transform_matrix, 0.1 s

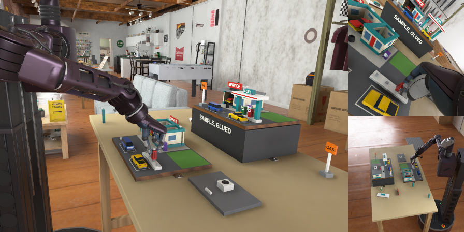R 393 -296 906, 0 -1 -100, 98 22 0, 2, tips 12 29 104, 13 50 105, 6 38 52, -9 36 47, -18 35 43. Base. Camera 338 -983 1187, 16 96 -25, 99 -15 3
matrix: -0.222 0.975 0.003 0.393 0.975 0.222 -0.009 -0.296 -0.009 0.001 -1.000 0.906; gripper: 0.002; thumb: 0.012 0.029 0.104; index: 0.013 0.050 0.105; middle: 0.006 0.038 0.052; ring: -0.009 0.036 0.047; little: -0.018 0.035 0.043
base: 0.000 0.000 0.000

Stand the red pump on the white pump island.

matrix: -0.222 0.975 0.003 0.392 0.975 0.222 -0.009 -0.296 -0.009 0.001 -1.000 0.900; gripper: 0.000; thumb: 0.014 0.041 0.101; index: 0.015 0.038 0.101; ring: -0.009 0.036 0.046
